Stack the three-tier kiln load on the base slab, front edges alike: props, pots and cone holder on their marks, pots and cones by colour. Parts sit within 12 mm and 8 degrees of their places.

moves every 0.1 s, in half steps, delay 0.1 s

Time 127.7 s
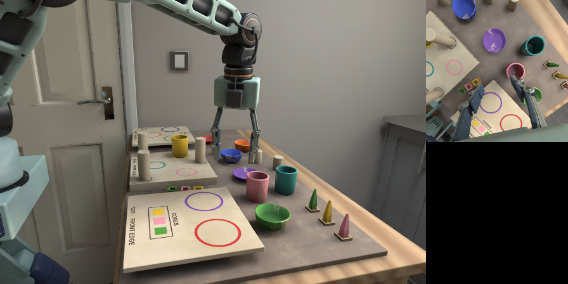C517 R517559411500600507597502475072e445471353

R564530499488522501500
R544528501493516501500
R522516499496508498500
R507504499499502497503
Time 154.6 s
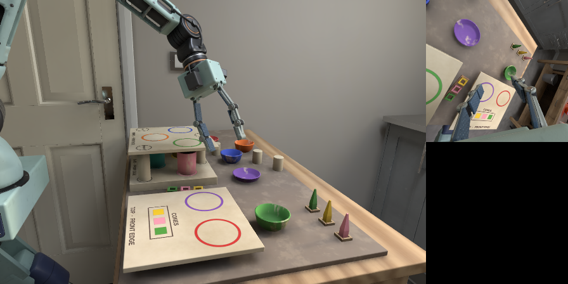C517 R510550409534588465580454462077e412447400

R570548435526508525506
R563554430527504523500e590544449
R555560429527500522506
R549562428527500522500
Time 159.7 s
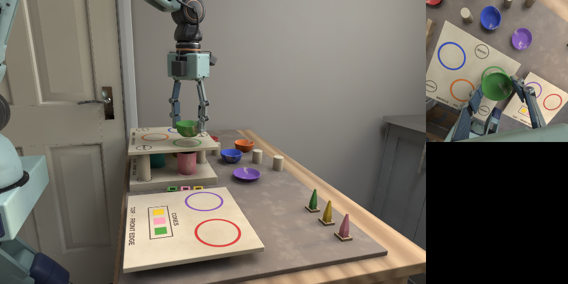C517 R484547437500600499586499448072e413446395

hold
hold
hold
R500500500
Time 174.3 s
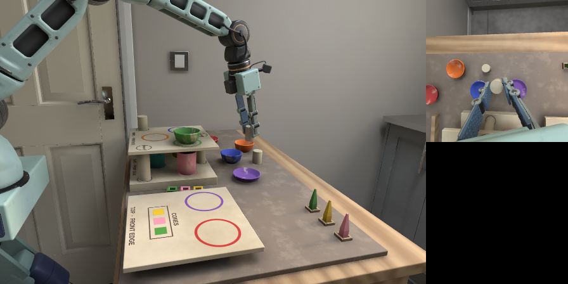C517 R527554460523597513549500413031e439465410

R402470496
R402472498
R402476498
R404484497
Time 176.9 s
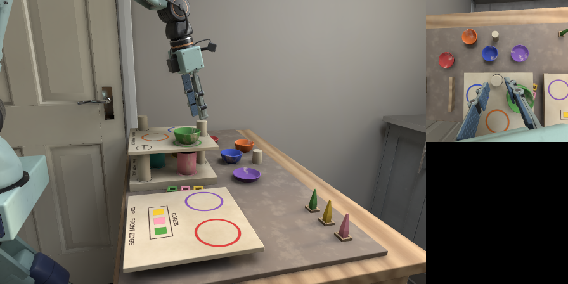C517 R489539457522597513549500413043e407445398

R539474474498504504506
R565520475
R579554477498504504503
R580570480496504503500
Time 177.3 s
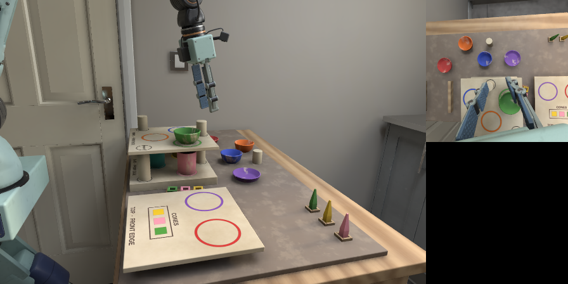C517 R499536451520597511547501412051e410446398

R577570481496504503500
R566560482
R547542489500502500500
R522520495
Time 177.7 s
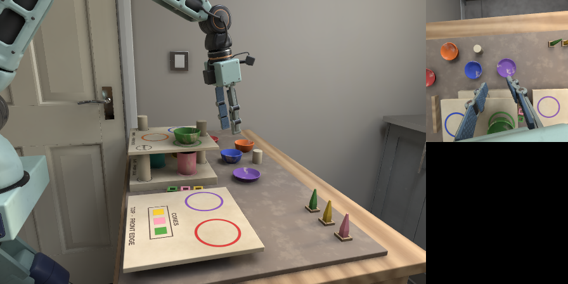C517 R514550447517598509545500411052e425454403

R507506499
hold
hold
B500501500
B500503500
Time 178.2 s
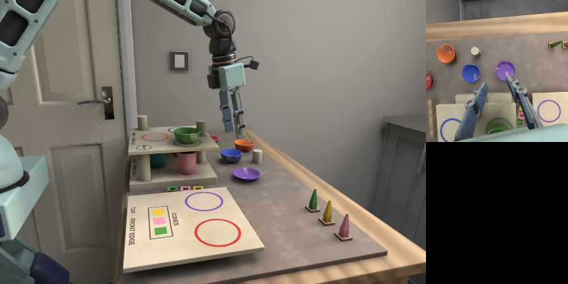C517 R516552447518598509544500410052e428455403

B500506500
B500510500
B501513500
B501516500
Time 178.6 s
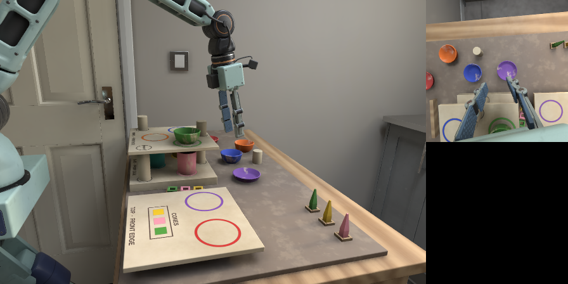C517 R515552449518598509544500410052e427455406

B501519500
B500523500
B500525500
B501528500
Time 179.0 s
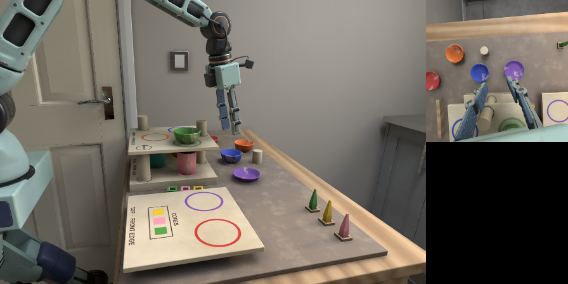C517 R513552457518598509544500410052e425455414

B501529500
B501532500
B501534500
B501536500
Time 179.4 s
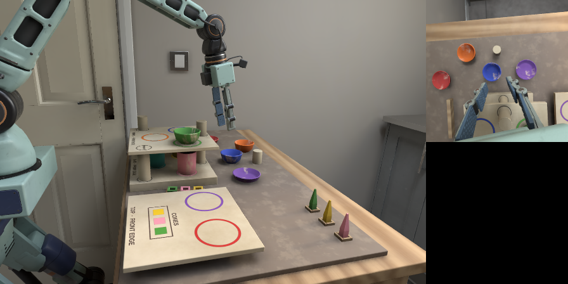C517 R510552469518598509544500410052e422455426

B501536501
B501537501
B501538500
B501539500
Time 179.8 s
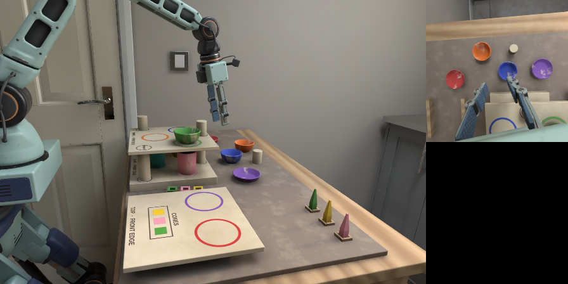C517 R506552485518598509545500410052e418455441

B502539500
B502540500
B501539500
B501537500
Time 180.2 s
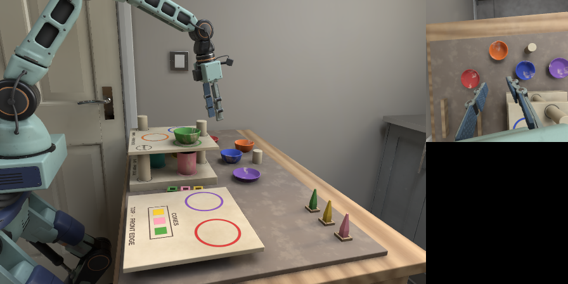C517 R502552502518598509544500410052e414455458

B501536500
B501536500
B501536500
B501533500
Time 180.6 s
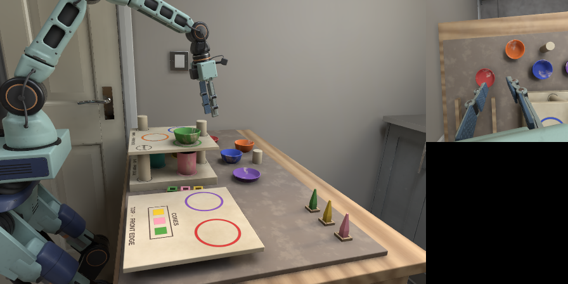C517 R498552517518598509544500410052e410455474

B501531500
B501529500
B501527500
B501524500
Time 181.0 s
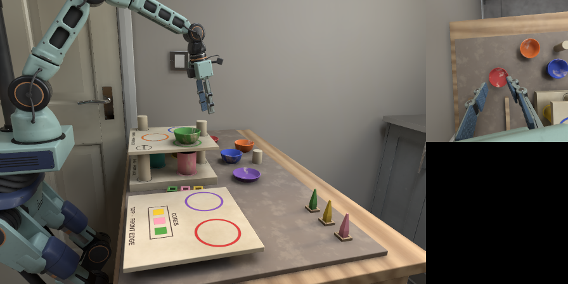C517 R494552531518598509544500410052e406455487

B500521500
B500518500
B500515500
B501512501
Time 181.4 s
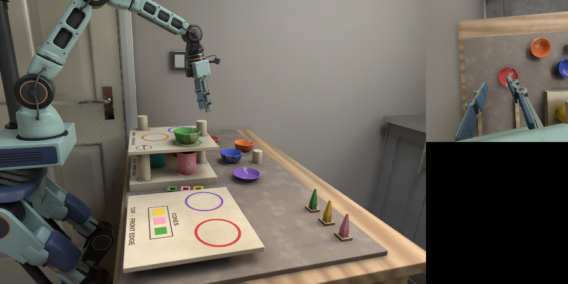C517 R492552540518598509544500410052e404455496

B501509501
B500505500
hold
hold
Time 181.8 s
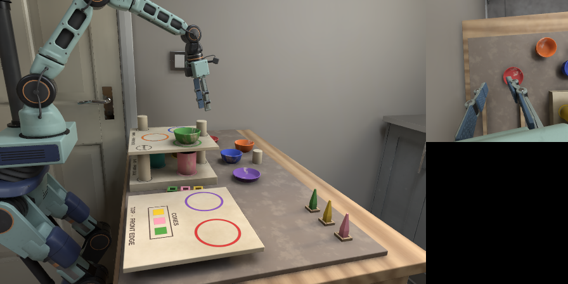C517 R491552544518598509545500410052e403455500

hold
hold
hold
R504496482499502502504
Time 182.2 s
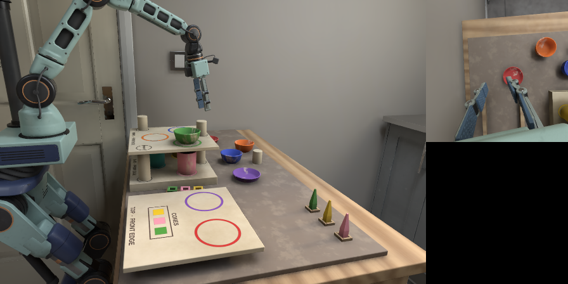C517 R491552544518598509545500410052e403455500

R511494461498504504510
R523504436497506505500
R532520418497506507506
R537530411497508507500
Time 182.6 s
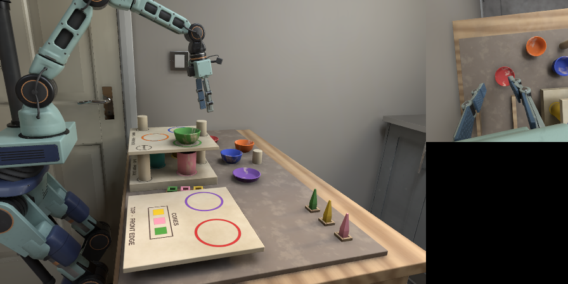C517 R494552534515599507542500409064e405456498

R536530409497508507506
R537530407497508507500
R539530408497508507507
R536532409497510507500
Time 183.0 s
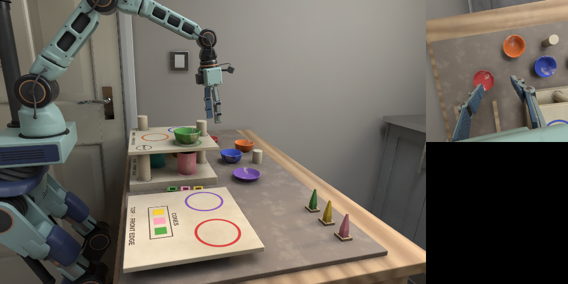C517 R502559514510599504536500407075e412460493

R536532409497510507507
R536532409497508507500
R539532408497508507506
R536534413497508505500
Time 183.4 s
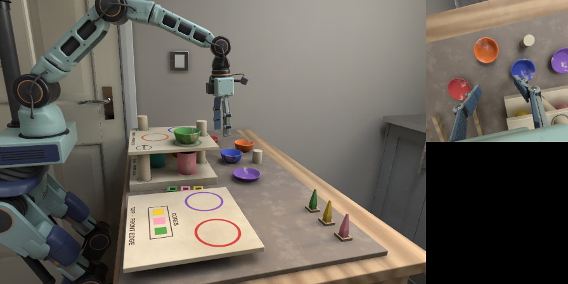C517 R510566494504600502530500405088e422468487

R534536417497508505503
R527534433497506505500
R518528456498504504500
R508516477
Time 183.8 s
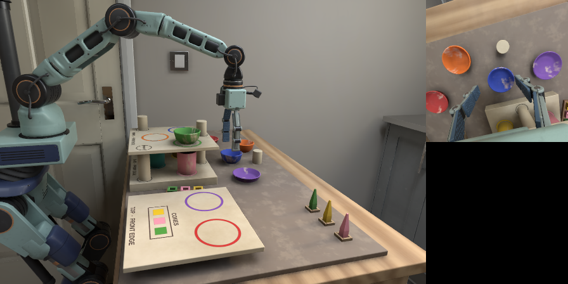C517 R517573478499600500525500403094e432478481

hold
hold
hold
hold
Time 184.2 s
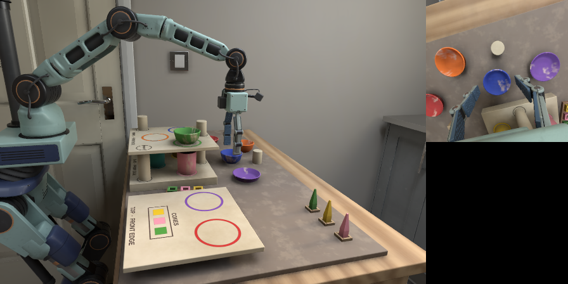C517 R517574476499600500524500403094e433480480

hold
hold
R502498501
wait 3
R500518500
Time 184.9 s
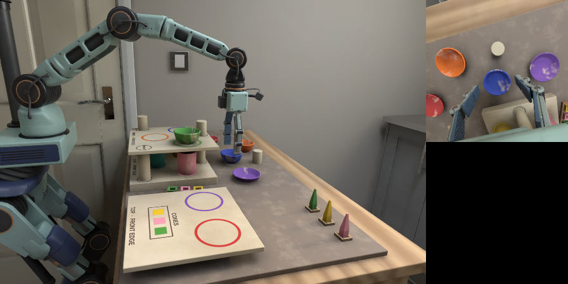C517 R517574476499600500524500403094e433480480

R500532500
R500534500
R500522500
R500512500
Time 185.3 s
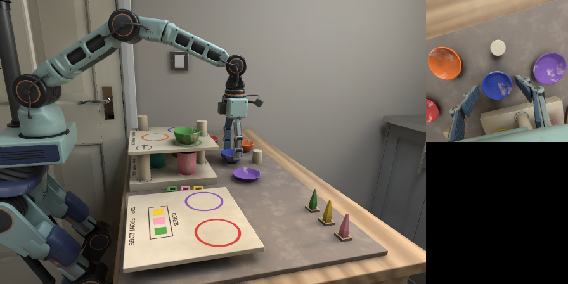C517 R517580476499600500524500403094e434482480

hold
hold
R498498499500500500477
hold
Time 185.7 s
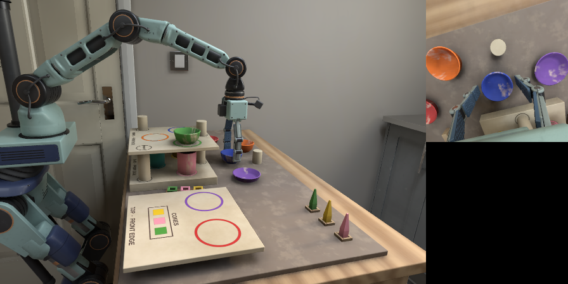C517 R517581476499600500524500403094e434482480

R500500500
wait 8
R500502500
hold
hold
R500480500
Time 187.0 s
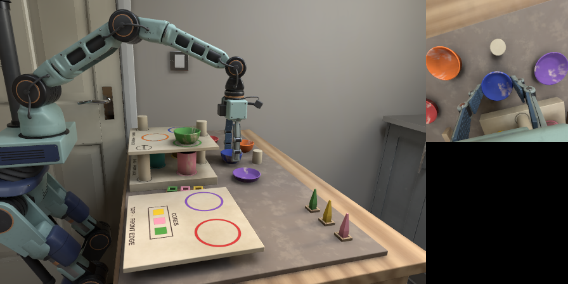C517 R517580476499600500524500403074e434482480

R499456502
R496426500
R489410499
R481398498
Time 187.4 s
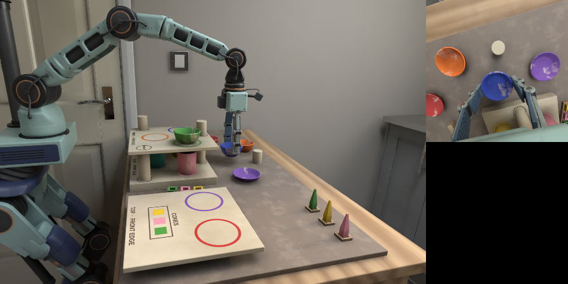C517 R517572476499600500524500403074e432479480

R469400496
R454408494
R441420495
R426436494
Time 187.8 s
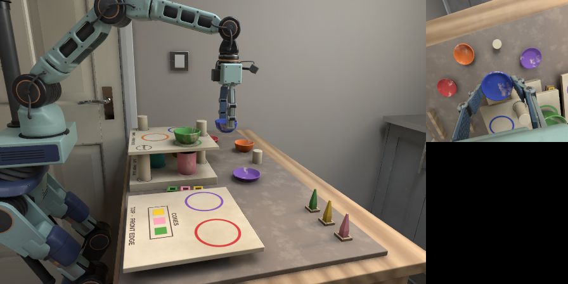C517 R511551476499600500524500403074e423468479

R413454493
R404472493
R400488493
R407512492
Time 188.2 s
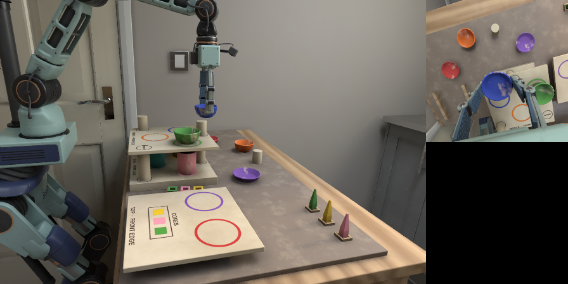C517 R492540474500600500524500403074e405454479

R419532493
R447544495
R474544499
R494528499
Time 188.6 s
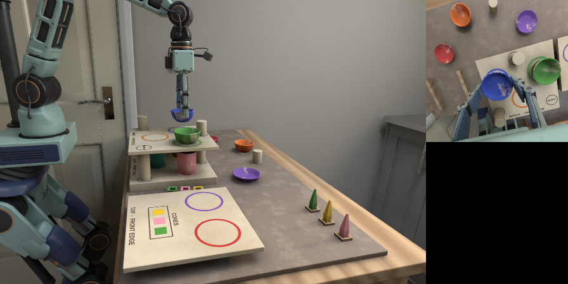C517 R475545473500600500525500403074e392447479

hold
hold
hold
hold
R498508499
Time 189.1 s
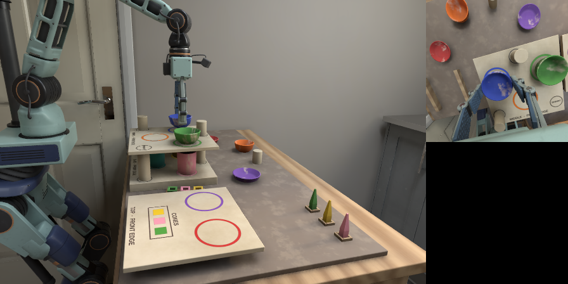C517 R474549473499600500525500403074e393447479

R498516499
R500514500
R500508500500500500513
hold
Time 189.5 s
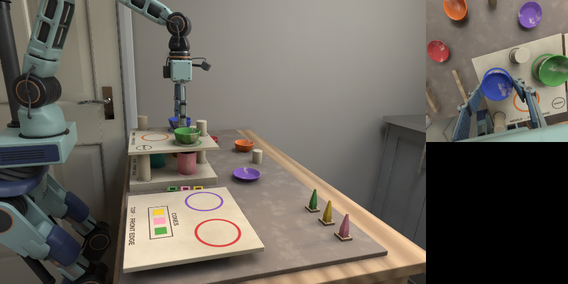C517 R474551472499600500525500403074e393448479

hold
hold
hold
hold
R503474504
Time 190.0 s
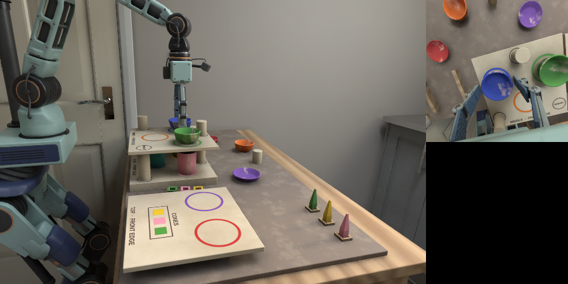C517 R474552472499600500525500403087e393448479

R510450507
R536448521501500498500
R566462539500500496503
R586486553501500494500
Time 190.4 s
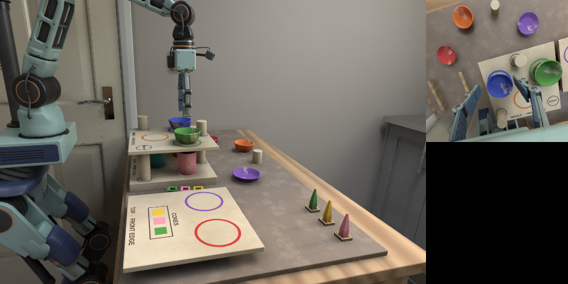C517 R480543476500600500524500403087e393448479

R593508556502500492500
R596522555503500493500
R595530557503500493500
R595538557502500492500
